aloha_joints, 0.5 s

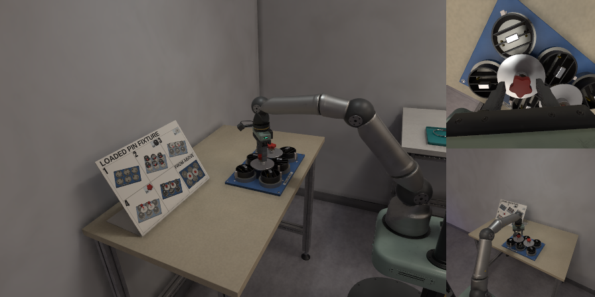R joints -25 31 -31 70 16 83 136, 614 62 102, 0 0 -100, 64 -77 0, 55. Torso joints 357. Base. Camera 162 1132 699, 47 -77 -43, -87 -48 -8
[-0.437, 0.546, -0.541, 1.223, 0.273, 1.442, 2.380, 0.50, 0.357, 0.000, 0.000, 0.000]

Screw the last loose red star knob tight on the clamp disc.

[-0.424, 0.497, -0.551, 1.049, 0.253, 1.654, 2.403, 0.91, 0.357, 0.000, 0.000, 0.000]
